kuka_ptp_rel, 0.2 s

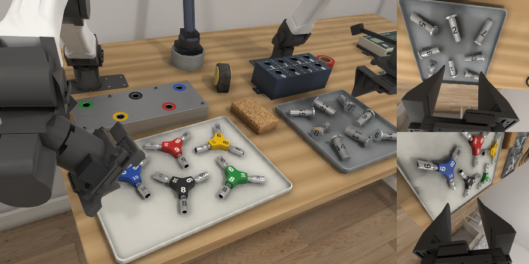R joints -13 44 59 83 47 -27, 467 -293 89, 8 68 -73, -21 72 65, 60. L joints 1 25 77 78 90 -1, 397 296 110, 0 0 -100, 3 100 0, 75. Camera 853 -373 500, -68 36 -64, 38 92 11

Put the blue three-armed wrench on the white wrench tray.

R: PTP_REL {A1 -0.26, A2 0.03, A3 -6.80, A4 1.05, A5 0.12, A6 -0.36}
